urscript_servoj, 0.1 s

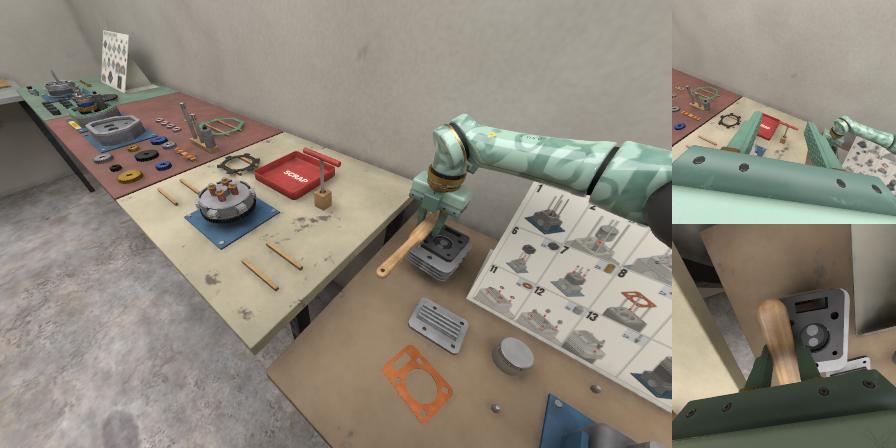R joints 109 28 -103 67 -113 97 51, 663 -216 97, 2 -1 -100, -67 -74 -1, 29. L joints 116 65 -38 126 -126 94 13, 496 238 536, 88 -40 -26, -41 -91 0, 60. Torso joints 197. Base. Head 0 41. Camera 231 0 496, 74 0 -67, 0 -100 0
servoj([1.9088, 0.4972, -1.7898, 1.1676, -1.9754, 1.6849, 0.8870]) # right
rq_move(187) # right
servoj([2.0167, 1.1337, -0.6604, 2.1941, -2.1973, 1.6327, 0.2203]) # left
rq_move(117) # left
set_torso([0.197])
set_base([0.000, 0.000, 0.0000])
set_head([0.0012, 0.7219])

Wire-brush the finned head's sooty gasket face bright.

servoj([1.9089, 0.5154, -1.7919, 1.1893, -1.9847, 1.6766, 0.8999]) # right
rq_move(221) # right
servoj([2.0172, 1.1322, -0.6614, 2.1930, -2.1982, 1.6330, 0.2200]) # left
set_base([0.000, 0.000, -0.0003])
